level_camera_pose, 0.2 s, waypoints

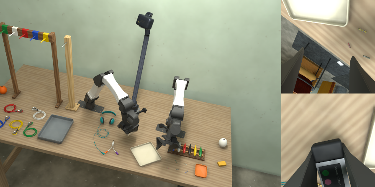R 91 1420 1381, 17 98 8, 68 -6 -73, 43. L 264 1398 1202, -22 86 -46, 94 31 13, 75. Camera 1502, 6 63 77, 100 -9 0
R523855595517598508568494427043 L566850550478586454594531513075

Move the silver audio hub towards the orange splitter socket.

R527862597517597516569500428033
